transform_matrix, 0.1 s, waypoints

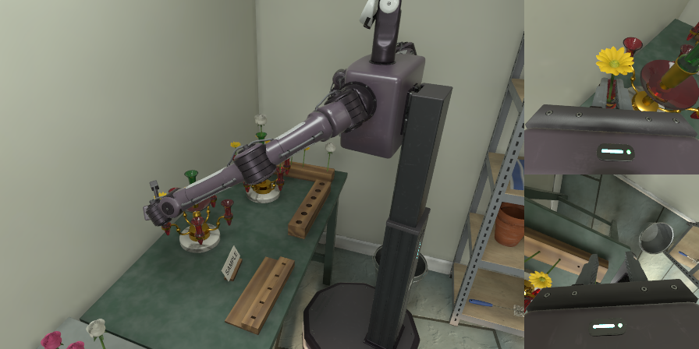R 376 -443 189, 2 2 -100, -75 -66 -2, 44. L 627 478 203, 65 -56 -51, -66 -75 0, 12. Base. Camera -299 1187 984, 49 -71 -51, -83 -56 -3
right matrix: 0.662 -0.750 0.015 0.376 -0.750 -0.662 0.017 -0.443 -0.003 -0.023 -1.000 0.189; gripper: 0.044
left matrix: 0.384 -0.657 0.649 0.627 -0.336 -0.754 -0.564 0.478 0.860 -0.001 -0.510 0.203; gripper: 0.012
base: 0.000 0.000 0.000

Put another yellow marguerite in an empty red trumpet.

right matrix: 0.726 -0.686 0.039 0.380 -0.687 -0.724 0.057 -0.439 -0.010 -0.068 -0.998 0.187; gripper: 0.024
left matrix: 0.376 -0.658 0.652 0.620 -0.334 -0.753 -0.567 0.490 0.864 -0.005 -0.503 0.209
